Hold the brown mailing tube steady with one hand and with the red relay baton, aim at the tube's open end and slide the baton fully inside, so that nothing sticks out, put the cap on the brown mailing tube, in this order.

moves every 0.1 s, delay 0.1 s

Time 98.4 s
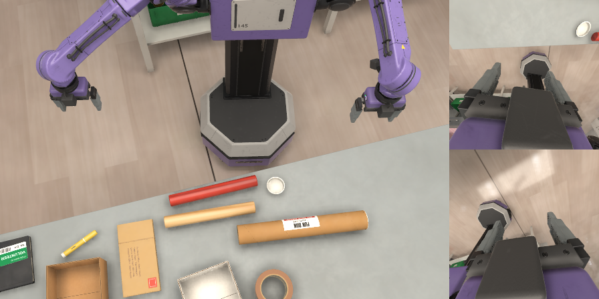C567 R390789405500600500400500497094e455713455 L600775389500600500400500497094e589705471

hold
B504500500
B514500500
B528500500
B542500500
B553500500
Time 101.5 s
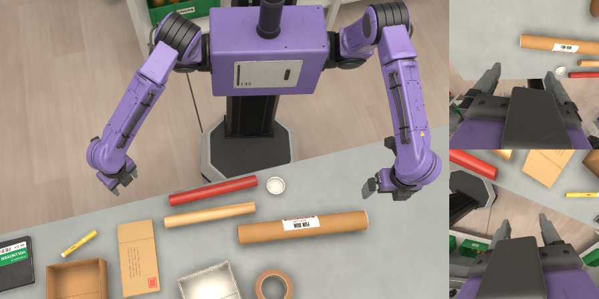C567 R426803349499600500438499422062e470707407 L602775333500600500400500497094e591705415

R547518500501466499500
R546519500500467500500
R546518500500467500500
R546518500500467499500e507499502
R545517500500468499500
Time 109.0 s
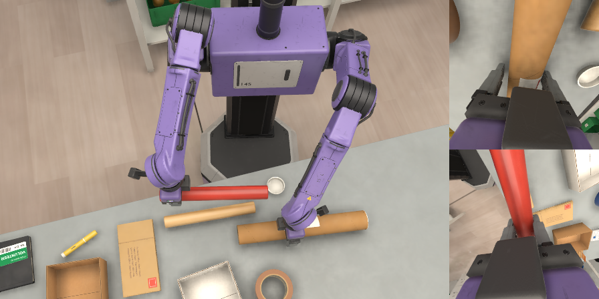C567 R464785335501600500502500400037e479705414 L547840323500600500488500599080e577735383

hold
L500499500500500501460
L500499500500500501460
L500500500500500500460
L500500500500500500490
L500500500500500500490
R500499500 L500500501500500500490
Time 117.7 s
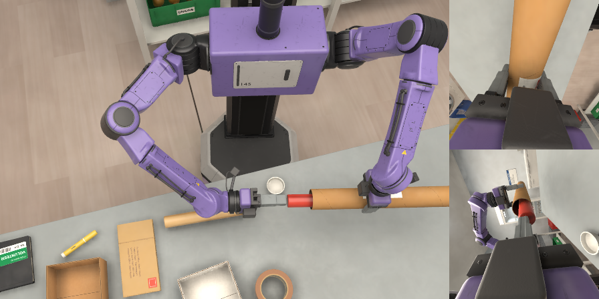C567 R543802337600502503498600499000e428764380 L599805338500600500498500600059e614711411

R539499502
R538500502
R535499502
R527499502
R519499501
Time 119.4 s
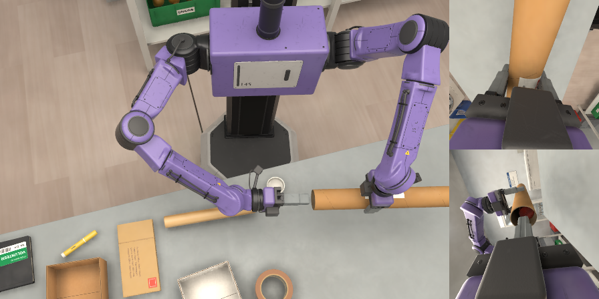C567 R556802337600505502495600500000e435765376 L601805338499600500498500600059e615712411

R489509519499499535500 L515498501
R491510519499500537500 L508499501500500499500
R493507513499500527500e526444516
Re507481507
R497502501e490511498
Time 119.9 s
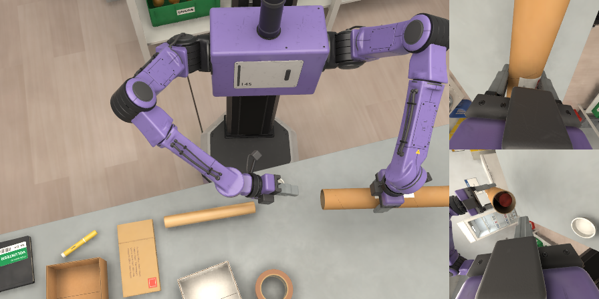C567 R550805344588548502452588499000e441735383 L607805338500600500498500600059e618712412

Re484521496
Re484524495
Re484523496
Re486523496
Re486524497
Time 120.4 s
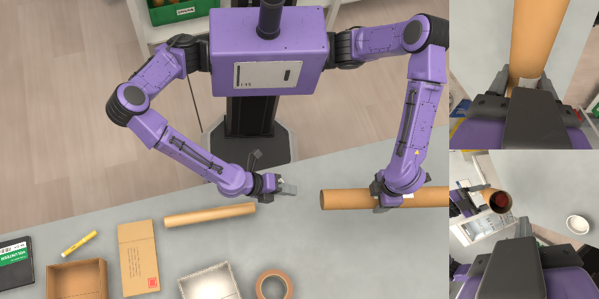C567 R549806345586551502449586499000e436743382 L607805338500600500498500600059e618712412

Re488525497
R499500500500500501540e490522498
R497503507499500512540e505488502
R494506514499500525540e527450508
R491507520498500536538e547424516
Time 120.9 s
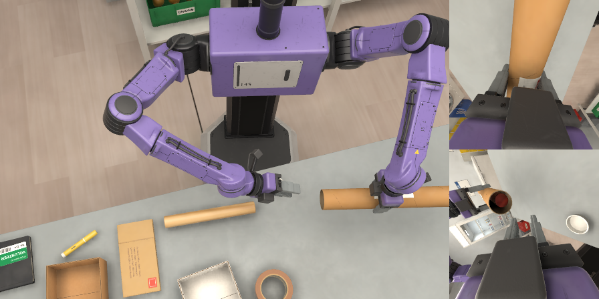C567 R549807345584554502446584499040e432751381 L607805338500600500498500600059e618713412

R488509521499500540500e559424522
R486514520498500541500
R484519519499500540500
R484527518498500539500
R485531518499500537500
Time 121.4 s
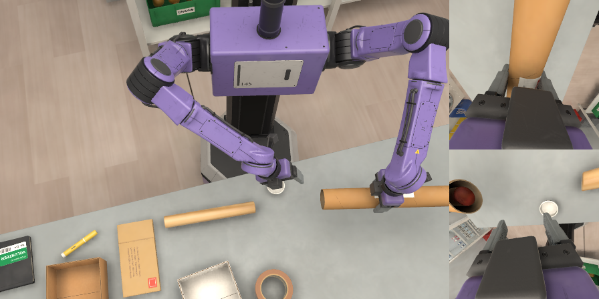C567 R544812354542591501409542497078e456722389 L607805338500600500498500600059e618712412

R488528515499500531500
R492519511499500522500e541501506
R495510506499500512500e519504501
hold
hold
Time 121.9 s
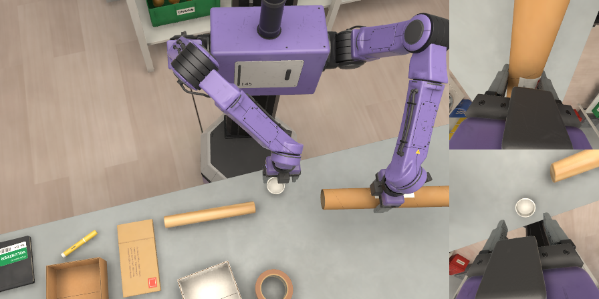C567 R539822360501600500400501497078e480718394 L607805338500600500498500600059e618712412

hold
hold
hold
hold
hold
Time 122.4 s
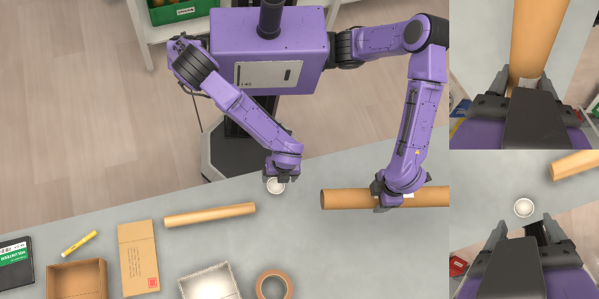C567 R539822360500600500400500497078e480718394 L607805338500600500498500600059e618712412

hold
hold
R500509501
R500520501
R499534501
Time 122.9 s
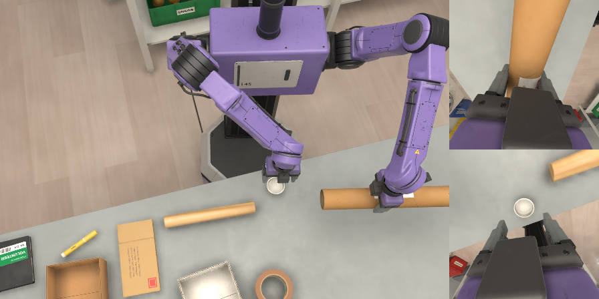C567 R539823360500600500400500497078e480718394 L607805338500600500498500600059e618712412

R499541500
R499539500
R500530500
R500519501
R500511501
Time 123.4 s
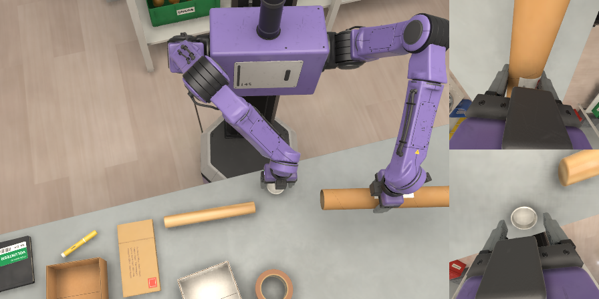C567 R539838360500600500400500497078e487725389 L607805338500600500498500600059e617712412

R499505501
hold
hold
R500500500
R500500500500500500460
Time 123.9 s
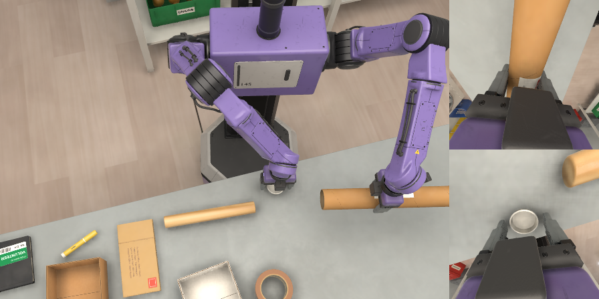C567 R539841360500600500400500497078e488726388 L607805338500600500498500600059e618712412

R500500500500500500460
R500500500500500500460
R500500501500500500490
R500500501500500500490
R500500501500500500490
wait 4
R499491500e493497500
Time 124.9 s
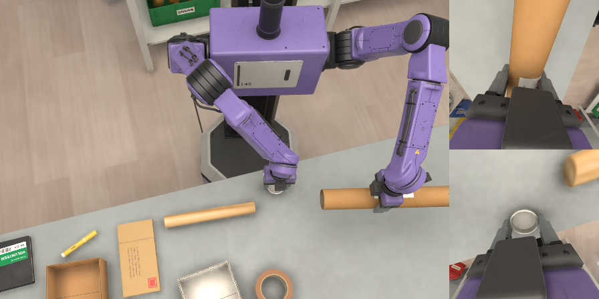C567 R539842360500600500400500497057e488726388 L607805338500600500498500600059e618712412

R500480500
R500462499500500498500
R502451498500500496500
R506446494501500488500 L500498501500500501500
R510450489501500481500 L499497501500500503500
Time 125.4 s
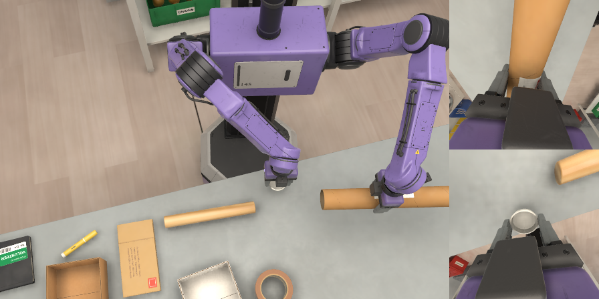C567 R540828359503600499400503497057e482721391 L607805338500600500498500600059e618713412

R514455484502500472500e439502491 L499495500500500505500
R518458480502500467500e434514486 L497494499499500507500
R519458479502501464500e433525483 L497493499499500508500
R519458479501501463500 L497493500499500509500
R518457479501500463500 L498493501500500509500
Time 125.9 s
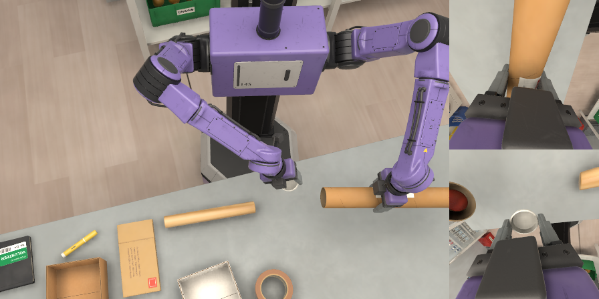C567 R547808352546589501411546498057e457722388 L606803338490599499498500600059e622714414

R518458479501500463500 L498494501500500509500
R517462479501500463500 L499495501500500506500
R516469479501500463500 L499496500500500504500
R514477479501500464500
R512484480501501466500 L500498500500500501500
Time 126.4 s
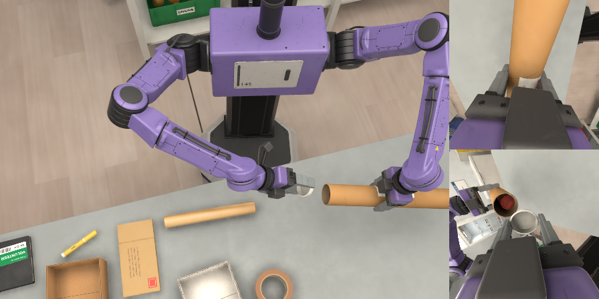C567 R554791343586551502449586499057e436743381 L606801338479598499498500600059e627716416

R509490484501501472500 L500499500
R506494489501501480500
R504496495
hold
R501499501500500499500
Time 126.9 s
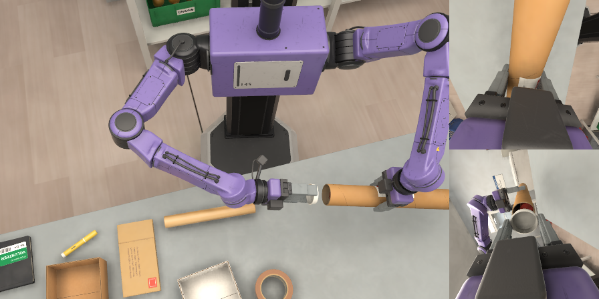C567 R557788337598520502480598500057e431769378 L606801338479598499498500600059e628717416

hold
hold
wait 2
R502500501
R505501501
R509502501
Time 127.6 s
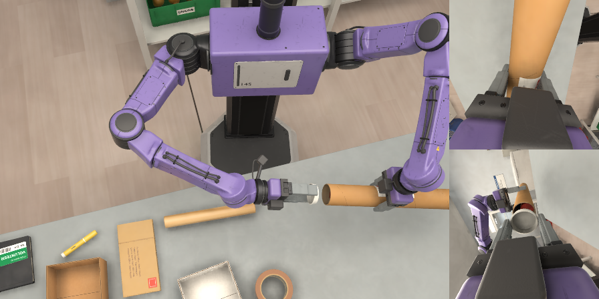C567 R558788337598520502480598500057e431769378 L606801338479598499498500600059e628717416

R512502501
R513502502
R513502501
R512502501
R511502501
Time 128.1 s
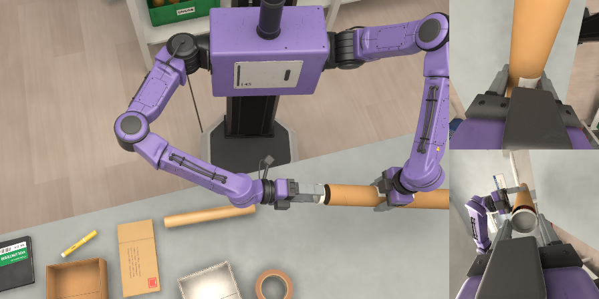C567 R563788337598520502480598500057e435769375 L606801338479598499498500600059e628717416

R510502501
R509502501
R507501500
R505501501
R503500501
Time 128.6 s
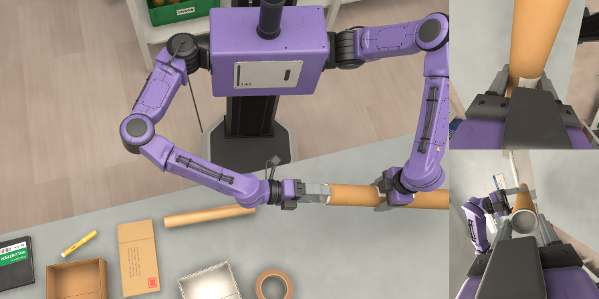C567 R567789337598520502480598500057e438770374 L606801338479598499498500600059e628717416

hold
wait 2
R495499501
R489498501
R483496500499503500500
R480496500499505500500
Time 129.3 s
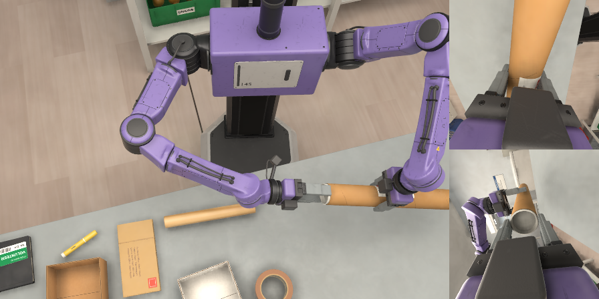C567 R566789337598520501480598500057e438770374 L606801338479598499498500600059e628717416

R482496500499506500500
R486497501499505500500
hold
hold
R500500500500501500500
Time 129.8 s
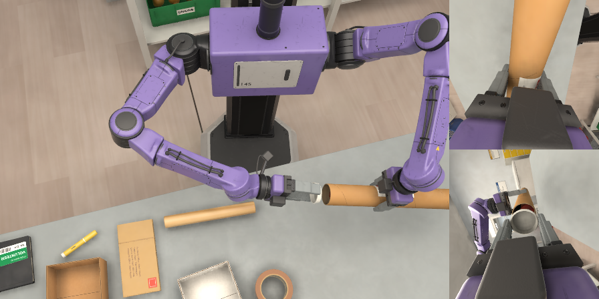C567 R559788337598520494480598500057e431767378 L606801338479598499498500600059e628717416

hold
hold
hold
hold
R502501499
R505501499
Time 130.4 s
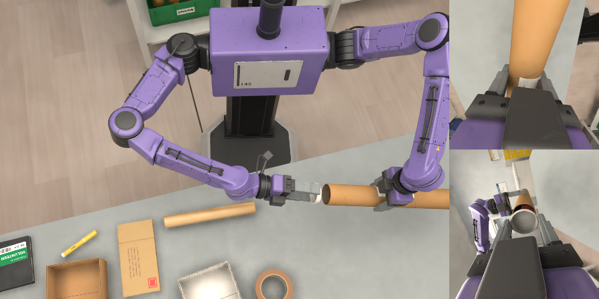C567 R559788337598520493480598500057e431767378 L606801338479598499498500600059e628717416

R509502499
R511502499
R512503500
R511502500
R511502501
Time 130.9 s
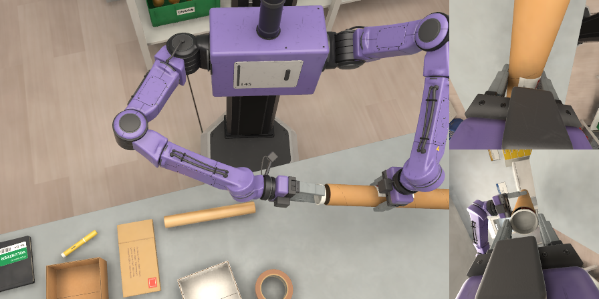C567 R563789337598520493480598500057e434768376 L606801338479598499498500600059e628717416

R509502501
R507502500
R505501500
hold
hold
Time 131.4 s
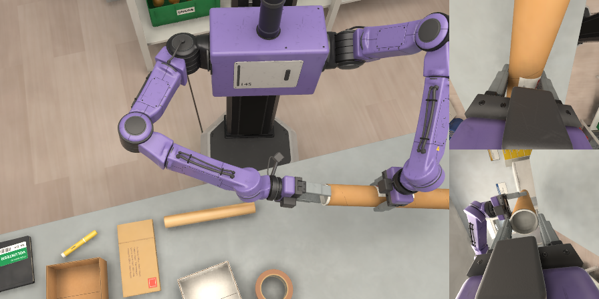C567 R567790337598520493480598500057e437768374 L606801338479598499498500600059e628716416

hold
R500500501500500500514
R500500501500500500511
hold
hold
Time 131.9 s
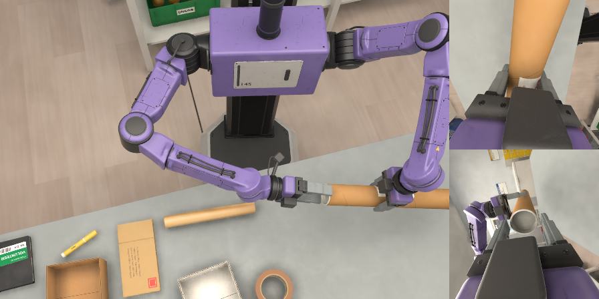C567 R567790337598520493480598500068e437768374 L606801338479598499498500600059e628717416

R498499500
R494498500
R490498500
R489497500
R491498500
hold
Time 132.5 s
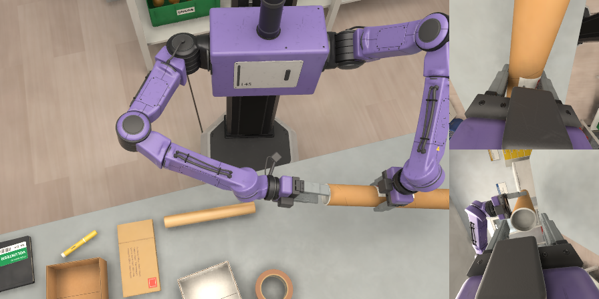C567 R565789337598520493480598500068e435768375 L606801338479598499498500600059e628717416

hold
hold
R500500501500500500474
hold
hold
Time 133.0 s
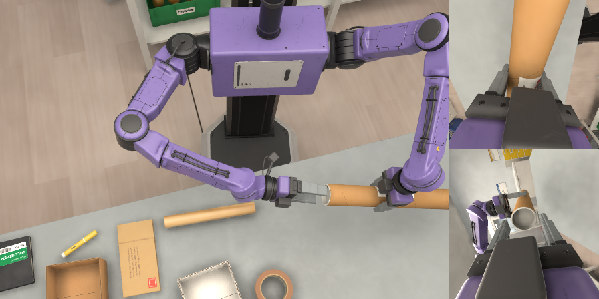C567 R564789337598520493480598500051e434768376 L606801338479598499498500600059e628717416

R499499500
R500499500500499500500
R502500500
R505501501500498500500e503508498
R507501501500498500500e508507496
R509501501501497500500e508507496
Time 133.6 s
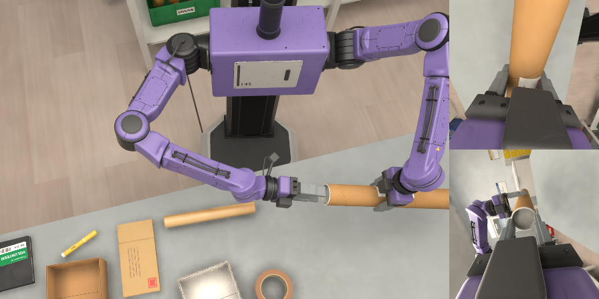C567 R564789337598520494480598500042e435768375 L606801338479598499498500600059e628716416

R511501502501496499500e512503495
R512501502501496499500e511505495
R511502501500496500500
R511502502500497500500
R510501502500498500500
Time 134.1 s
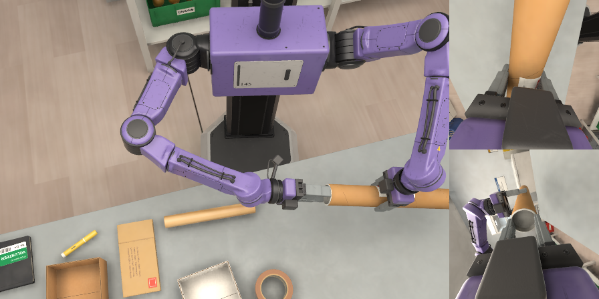C567 R568790337598519500481598500042e439771374 L607802338479598499498500600059e628716416

R509501503
hold
hold
R502500502
R494498502 L492498500
R482495501 L486499498500500500500
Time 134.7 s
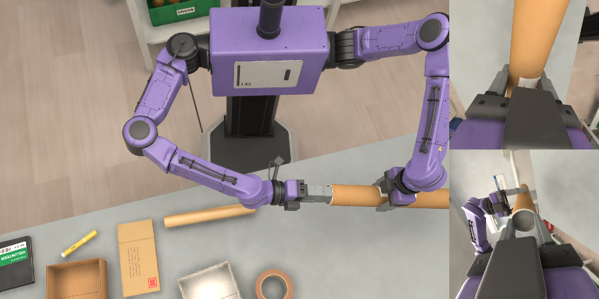C567 R569790337598519502481598500042e440771373 L607802338479598499498500600059e628717416

R469492500 L478501496500499498500
R456486499 L465504492501498496500
R448481498 L453505488500498495500
R443476498 L445507486500498495500
R441473498500499500540 L442507486500497495500
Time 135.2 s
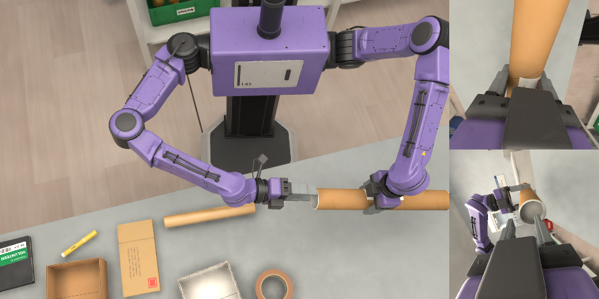C567 R555786337598520501480598500042e429769379 L596803335482598500496499600059e621715411

R441472499500499500540e465493529 L442507486500497495500
R442471499500499500534e468494530 L442507486500497495500
R443472499e471497529 L442507486500498494500e450505478
R446473499 L442508486500498494500e450508479
R457479499 L444508486500498495500e451510480
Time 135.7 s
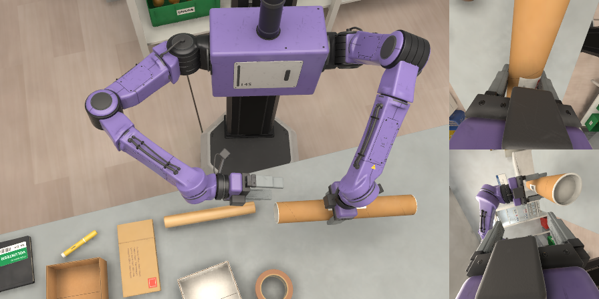C567 R529774336598520502480598500094e413766392 L570807329491600500492499600059e601715400

R470485500 L447512487500498495500e455516481
R485492500 L459521489500498496500e463518482
L471533492
L486546496
L495553498
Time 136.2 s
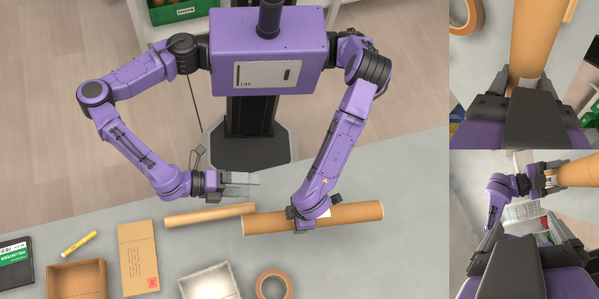C567 R516768336598519502481598500094e408765398 L549815324498600501489499599059e582722392

L501552500
L502545500
L502533500
L502523500
L501514501
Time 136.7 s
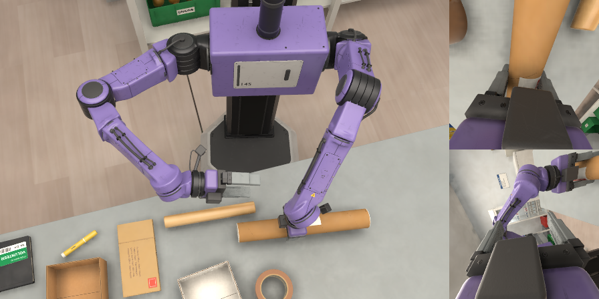C567 R517768336598519502481598500094e408765398 L547836323498600500489499599059e578732384

L501508501
hold
hold
hold
L500500500500500500521
